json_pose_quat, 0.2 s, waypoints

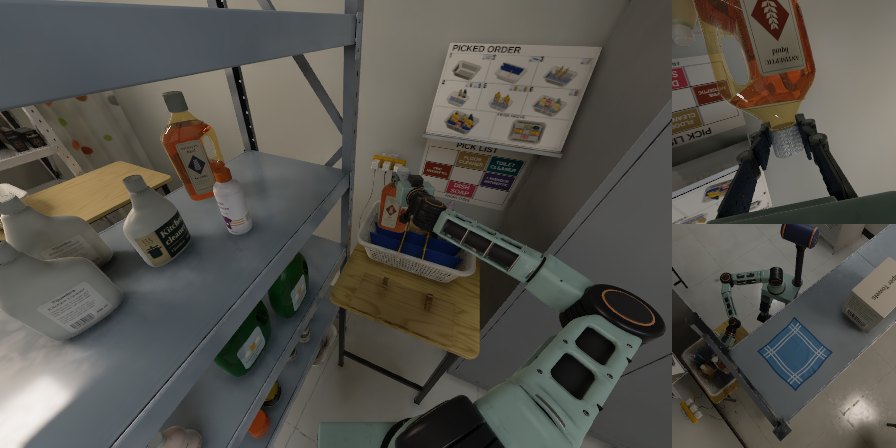R 761 -98 1115, 98 0 -17, 0 100 1, 38. Base. Head 0 40. Camera 7 135 1537, 76 0 -65, 0 -100 0
{"arm": {"position": [0.761, -0.098, 1.115], "rotation": [0.642, 0.003, 0.766, 0.004], "gripper": 0.038}, "base": [0.000, 0.000, 0.000], "head": [0.000, 0.702]}

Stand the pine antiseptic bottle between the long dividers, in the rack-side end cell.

{"arm": {"position": [0.793, -0.100, 1.092], "rotation": [0.642, 0.020, 0.766, -0.010], "gripper": 0.030}}
